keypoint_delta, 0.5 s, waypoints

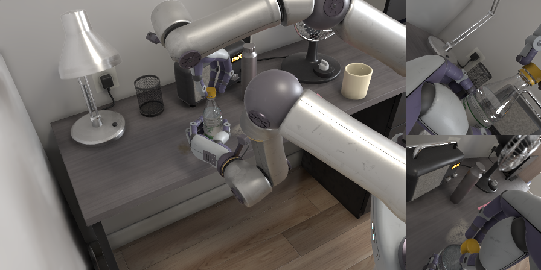R -20 538 824, -1 100 0, 64 1 77, 24, tips 15 31 137, 24 69 137, 6 72 138, -13 66 134. L -20 647 820, 16 6 99, 99 0 -16, 45, tips 16 -16 137, 25 -77 138, 6 -77 138, -14 -77 134. Camera 745, -4 64 77, 100 7 0

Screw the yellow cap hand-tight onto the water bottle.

R499502498510499480494499519t501494500i501508500m500506499r499513500 L500500500485500503515500498t501480497i500510498m500506498r499503499
